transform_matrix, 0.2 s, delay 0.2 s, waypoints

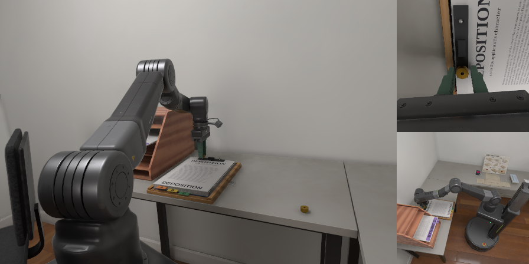R 722 327 838, 0 0 -100, -94 -35 0, 28. Base. Camera -119 -429 1209, 72 66 -23, 66 -74 -6
matrix: 0.351 -0.936 -0.004 0.722 -0.936 -0.351 0.000 0.327 -0.001 0.004 -1.000 0.838; gripper: 0.028
base: 0.000 0.000 0.000

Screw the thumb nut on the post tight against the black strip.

matrix: 0.951 -0.311 -0.001 0.722 -0.311 -0.951 -0.002 0.327 0.000 0.002 -1.000 0.838
